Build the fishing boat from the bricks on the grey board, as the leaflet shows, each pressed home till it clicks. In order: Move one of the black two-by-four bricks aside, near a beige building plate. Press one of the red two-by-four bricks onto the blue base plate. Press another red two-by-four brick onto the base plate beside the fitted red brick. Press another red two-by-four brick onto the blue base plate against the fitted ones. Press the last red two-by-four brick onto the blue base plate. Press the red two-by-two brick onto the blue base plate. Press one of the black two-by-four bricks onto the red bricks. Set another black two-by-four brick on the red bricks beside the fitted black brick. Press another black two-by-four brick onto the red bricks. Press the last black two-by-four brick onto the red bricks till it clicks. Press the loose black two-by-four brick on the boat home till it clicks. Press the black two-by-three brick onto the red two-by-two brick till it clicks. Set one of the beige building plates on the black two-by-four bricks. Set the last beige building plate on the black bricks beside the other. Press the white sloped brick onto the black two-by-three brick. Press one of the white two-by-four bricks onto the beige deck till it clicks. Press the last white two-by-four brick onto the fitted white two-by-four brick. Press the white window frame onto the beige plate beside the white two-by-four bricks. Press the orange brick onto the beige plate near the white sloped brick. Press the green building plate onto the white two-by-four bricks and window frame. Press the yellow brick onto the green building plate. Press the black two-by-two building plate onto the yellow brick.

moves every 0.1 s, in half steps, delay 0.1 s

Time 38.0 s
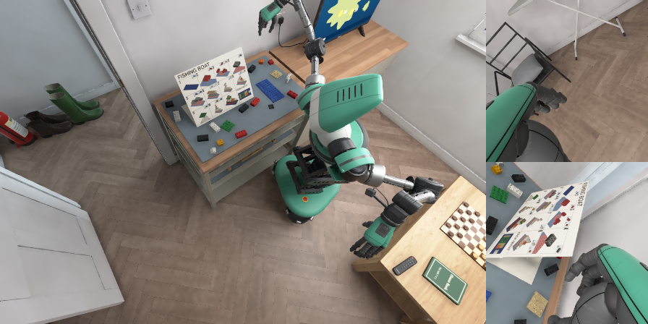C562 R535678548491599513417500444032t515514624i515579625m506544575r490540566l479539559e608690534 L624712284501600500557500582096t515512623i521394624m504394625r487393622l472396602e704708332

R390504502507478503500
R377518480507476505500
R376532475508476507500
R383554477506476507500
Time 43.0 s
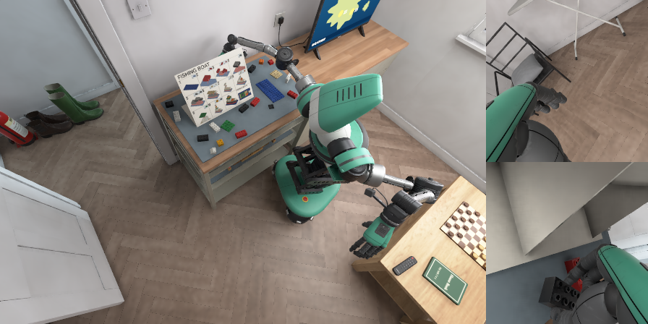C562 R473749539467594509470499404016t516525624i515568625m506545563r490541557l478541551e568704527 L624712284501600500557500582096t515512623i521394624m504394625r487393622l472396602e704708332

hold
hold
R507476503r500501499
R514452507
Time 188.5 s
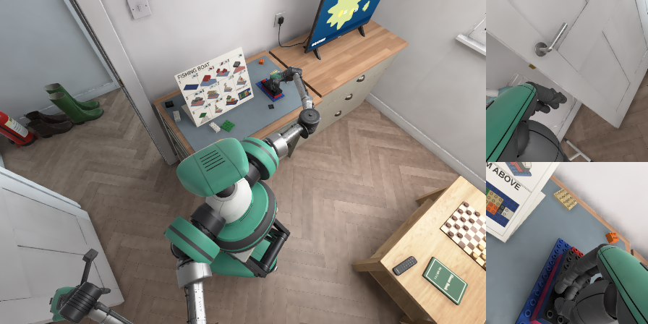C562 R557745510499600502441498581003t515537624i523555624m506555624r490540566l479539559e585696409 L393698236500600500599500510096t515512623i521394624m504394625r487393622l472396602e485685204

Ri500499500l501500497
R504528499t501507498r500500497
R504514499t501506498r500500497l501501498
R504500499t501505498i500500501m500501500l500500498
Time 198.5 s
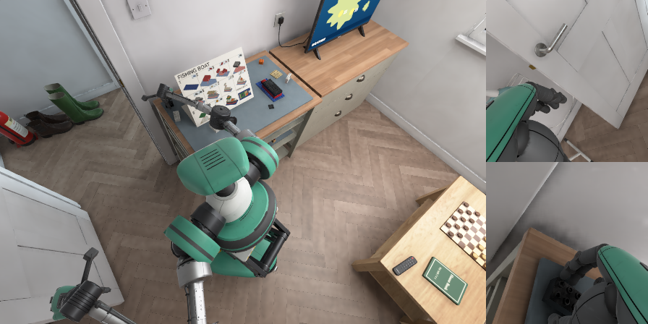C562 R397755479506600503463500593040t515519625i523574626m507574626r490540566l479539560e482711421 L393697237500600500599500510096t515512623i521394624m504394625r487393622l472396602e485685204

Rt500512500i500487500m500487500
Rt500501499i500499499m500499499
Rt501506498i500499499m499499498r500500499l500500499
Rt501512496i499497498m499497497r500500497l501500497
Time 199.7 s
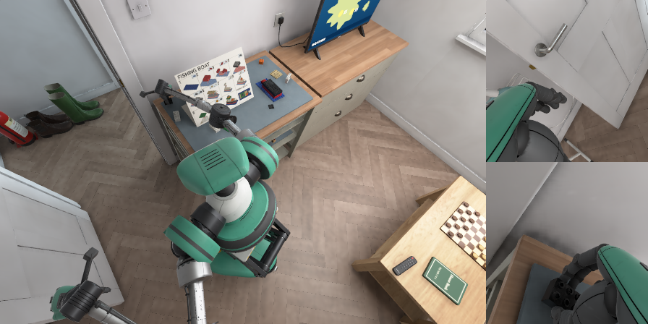C562 R397747479506600503463500593027t515526624i523568625m507568625r490540559l479540553e482707422 L393697237500600500599500510096t515512623i521394624m504394625r487393622l472396602e485685204

hold
R500500500r499501499l500501499
R502494498
R503474495
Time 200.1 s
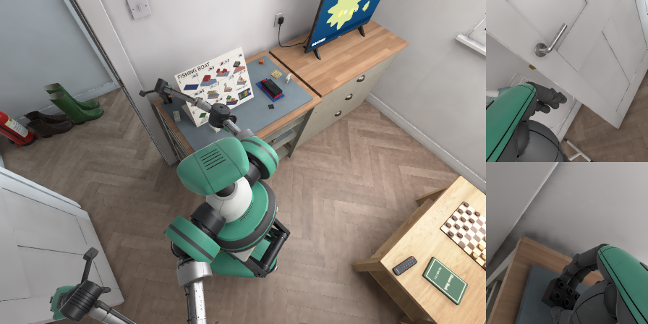C562 R397747479506600503463500593027t515526624i523568625m507568625r490542557l479541552e482707422 L393697237500600500599500510096t515512623i521394624m504394625r487393622l472396602e485685204

R504448491r500501499l500501499e508476509
R507420482e510464510
R511398473e512460510
R513382467e511454506
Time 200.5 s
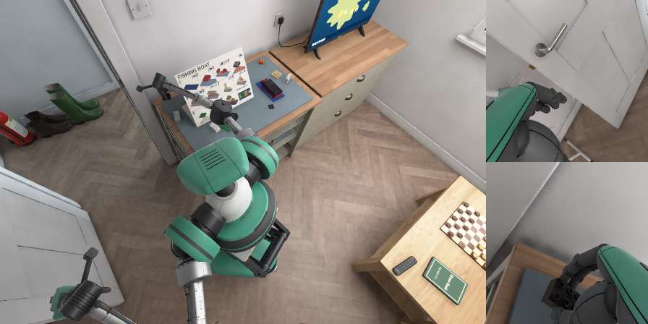C562 R399731476506600503463499593027t515526624i523568625m507568625r490542556l478542551e484701424 L393697237500600500599500510096t515512623i521394624m504394625r487393622l472396602e485686204

R516378458
R523382444
R530396428
R545430413
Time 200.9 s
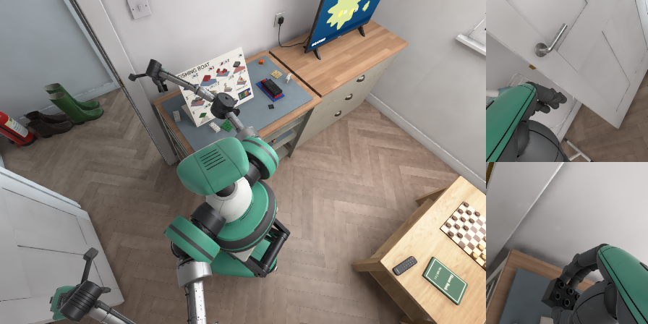C562 R404706464506600504463499593027t515526624i523568625m507568625r490542556l478542551e488693425 L393697237500600500599500510096t515512623i521394624m504394625r487393622l472396602e485685204

R564464407
R594488431e580518541
R620498467498496498500e609508545
R633500499498474498500e643510542
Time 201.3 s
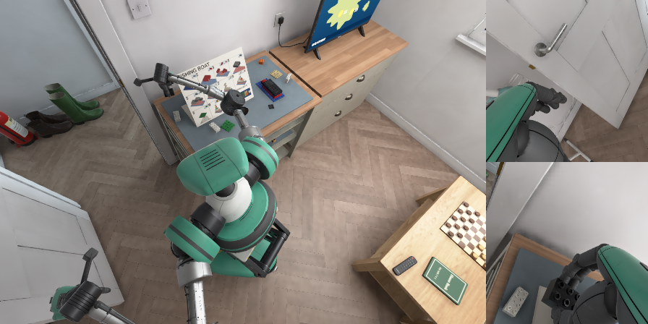C562 R423702450506600505462498592027t515526624i523568625m507568625r490542556l478542551e505695434 L393697237500600500599500510096t515512623i521394624m504394625r487393622l472396602e485685204

R636502515496448499500e663518529
R636502525496434499500e671518509
R635504529498428498500e673516487
R633506532500428500500e668504465
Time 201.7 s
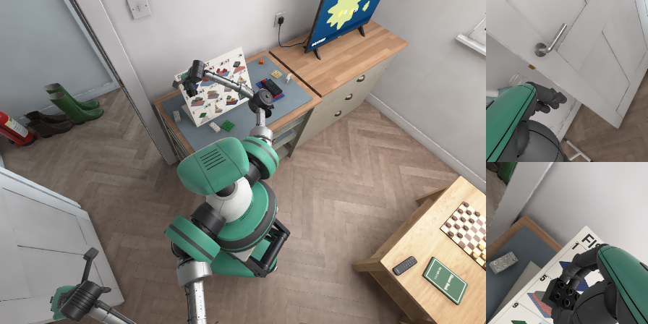C562 R451702455505600506426500567027t515526624i523568625m507568625r490542556l478542551e540698436 L393697237500600500599500510096t515512623i521394624m504394625r487393622l472396602e485685204

R633510532500428500500e657492447
R633514532498428500500e637480433
R631520530498430500500e614476429
R623526530500434500500e580480441
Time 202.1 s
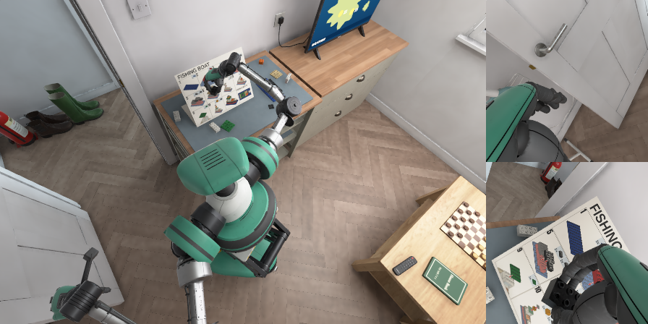C562 R479706461502600507402500520027t515526624i523568625m507568625r490542556l478542551e570695423 L393697237500600500599500510096t515512623i521394624m504394625r487393622l472396602e485685204

R610530528500440500500e554492454
R587528525500450500500
R565522517498464500500t500512497i500494499r500501500
R535512509498480500500
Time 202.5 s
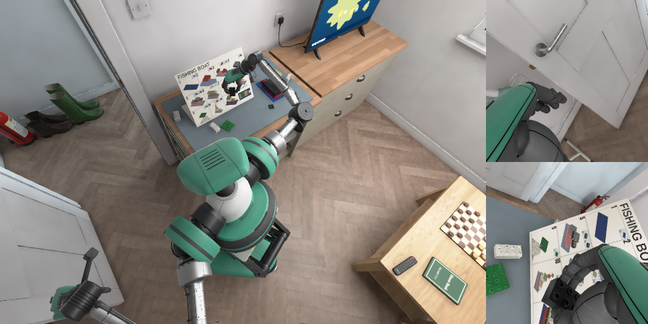C562 R498712466499600507401500483027t515526624i524568625m507568625r490543556l478542551e578694416 L393697237500600500599500510096t515512623i521394624m504394625r487393622l472396602e485686204

hold
R500500500
hold
hold
B499498501
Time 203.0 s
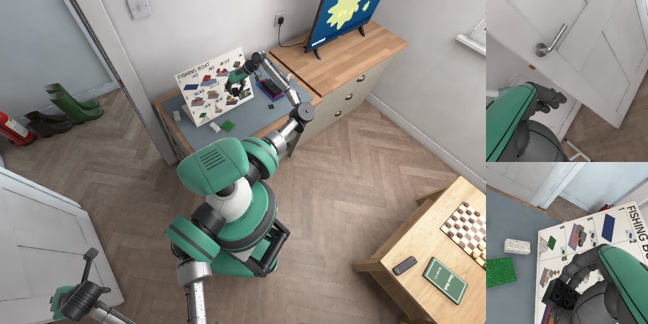C562 R499712466498600507402500480027t515526624i524568625m507568625r490543556l478542551e578694416 L393697237500600500599500510096t515512623i521394624m504394625r487393622l472396602e485686204

B497495503
B495491504
B493487506
B491483508
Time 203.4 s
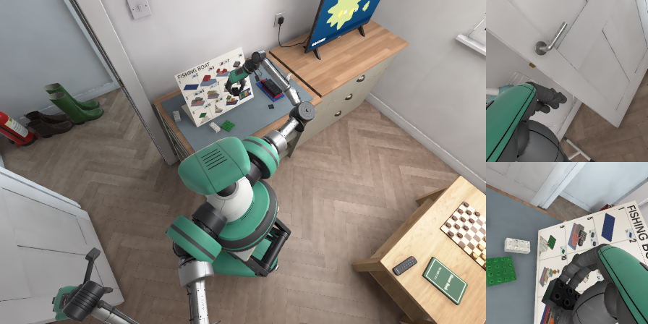C562 R501712467498600507402500479027t515526624i524568625m507568625r490543556l478542551e581694419 L396697237500600500599500511096t515512623i521394624m504394625r487393622l472396602e490686205

B490479510
B488476511
R502500502 B486473513
B485470514
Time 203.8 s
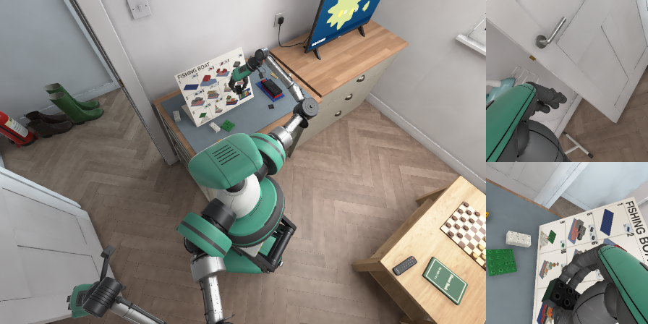C562 R505712472498600507403500476027t515526624i524568625m507568625r490543556l478542551e587694427 L407697239500600500599500514096t515512623i521394624m504394625r487393622l472396602e503686210

B483467516
B482465517
B480462518
B480459519
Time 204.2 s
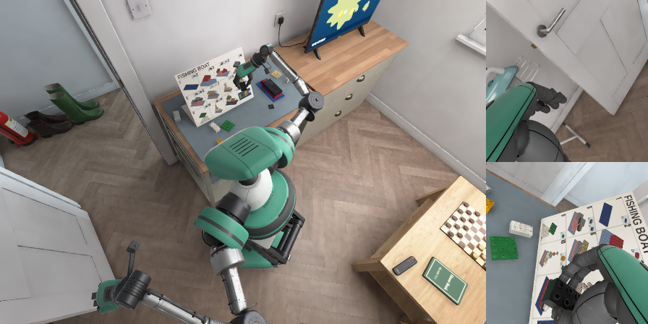C562 R511712479498600507404500472027t515526624i524568625m507568625r490543556l478542551e595694438 L425697242500600500598500519096t515512623i521394624m504394625r487393622l472396602e523686218

B479457520
B478456521
B476455522
B476453522
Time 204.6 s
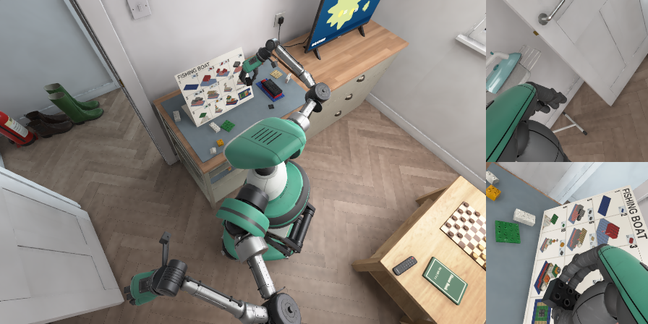C562 R519712490497600506406500466027t515526624i524568625m507568625r490543556l478542551e606694454 L447697247500600500597500525096t515512623i521394624m504394625r487393622l472396602e547686229

B476452522
B476452523
B476452523
Rt502512497i499494499m500495499 B476452523
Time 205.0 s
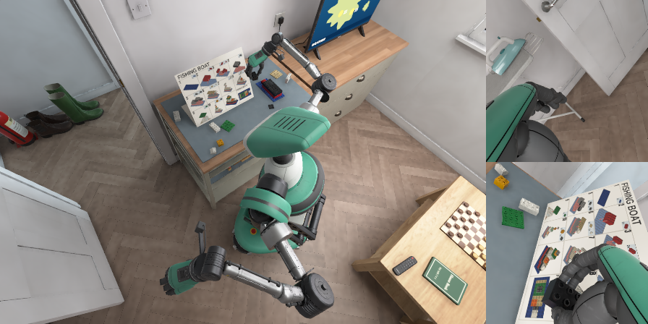C562 R527712501497600506409500459027t515526624i524568625m507568625r490543556l478542551e615694472 L472697254500600500595500532096t515512623i521394624m504394625r487393622l472396602e572686243

B476452523
B476453522
B477454522
B477455521
